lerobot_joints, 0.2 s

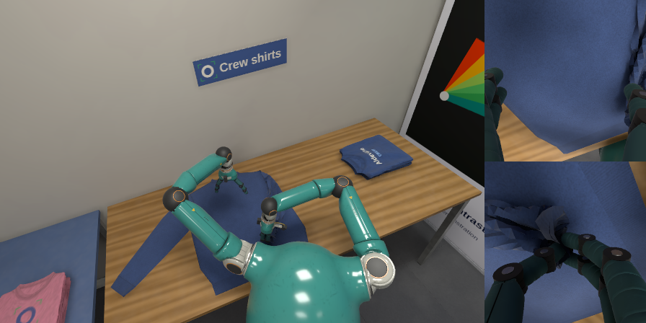R joints 135 14 -74 106 99 -80 -58, 258 180 96, 0 12 -99, -100 1 0, 0, tips 0 -8 145, 12 4 147, -12 3 146. L joints 25 132 9 104 -50 83 -66, 429 377 201, 0 0 -100, 0 -100 0, 126, tips 0 75 145, 12 -74 147, -12 -74 147. Torso joints 361. Base. Camera -392 12 1185, 70 24 -67, 23 -97 -11
{"right_j1.pos": 134.8, "right_j2.pos": 13.9, "right_j3.pos": -74.3, "right_j4.pos": 105.5, "right_j5.pos": 99.4, "right_j6.pos": -79.8, "right_j7.pos": -58.1, "right_grip.pos": 0, "right_thumb_x.pos": 0.0, "right_thumb_y.pos": -8.0, "right_thumb_z.pos": 145.2, "right_index_x.pos": 11.5, "right_index_y.pos": 4.0, "right_index_z.pos": 146.8, "right_middle_x.pos": -11.5, "right_middle_y.pos": 3.1, "right_middle_z.pos": 146.4, "left_j1.pos": 24.7, "left_j2.pos": 132.2, "left_j3.pos": 9.5, "left_j4.pos": 104.4, "left_j5.pos": -50.4, "left_j6.pos": 83.3, "left_j7.pos": -65.8, "left_grip.pos": 100, "left_thumb_x.pos": 0.0, "left_thumb_y.pos": 75.1, "left_thumb_z.pos": 145.4, "left_index_x.pos": 11.5, "left_index_y.pos": -74.1, "left_index_z.pos": 146.5, "left_middle_x.pos": -11.5, "left_middle_y.pos": -74.1, "left_middle_z.pos": 146.5, "t1.pos": 361.4, "forward.pos": 0.0, "left.pos": 0.0, "turn_left.pos": 0.0}

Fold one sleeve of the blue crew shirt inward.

{"right_j1.pos": 133.6, "right_j2.pos": 9.7, "right_j3.pos": -75.9, "right_j4.pos": 104.2, "right_j5.pos": 96.3, "right_j6.pos": -77.5, "right_j7.pos": -59.2, "right_grip.pos": 0, "right_thumb_x.pos": 0.0, "right_thumb_y.pos": 24.1, "right_thumb_z.pos": 123.6, "right_index_x.pos": 11.5, "right_index_y.pos": -21.0, "right_index_z.pos": 131.8, "right_middle_x.pos": -11.5, "right_middle_y.pos": -21.6, "right_middle_z.pos": 130.9, "left_j1.pos": 24.8, "left_j2.pos": 132.2, "left_j3.pos": 9.4, "left_j4.pos": 104.4, "left_j5.pos": -50.4, "left_j6.pos": 83.3, "left_j7.pos": -65.8, "left_grip.pos": 100, "left_thumb_x.pos": 0.0, "left_thumb_y.pos": 75.2, "left_thumb_z.pos": 145.4, "left_index_x.pos": 11.5, "left_index_y.pos": -74.1, "left_index_z.pos": 146.5, "left_middle_x.pos": -11.5, "left_middle_y.pos": -74.1, "left_middle_z.pos": 146.5, "t1.pos": 361.4, "forward.pos": -0.2, "left.pos": 0.0, "turn_left.pos": 0.0}
